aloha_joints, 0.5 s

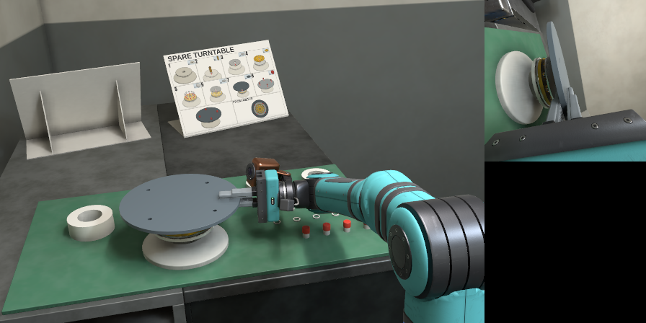R joints 12 4 110 93 84 -25, 730 80 124, 33 94 1, -1 0 100, 8. Camera -316 416 701, 86 -31 -41, -37 -93 -5
[0.217, 0.071, 1.922, 1.626, 1.464, -0.433, 0.07]

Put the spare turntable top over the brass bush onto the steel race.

[0.216, 0.084, 1.947, 1.650, 1.478, -0.473, 0.00]
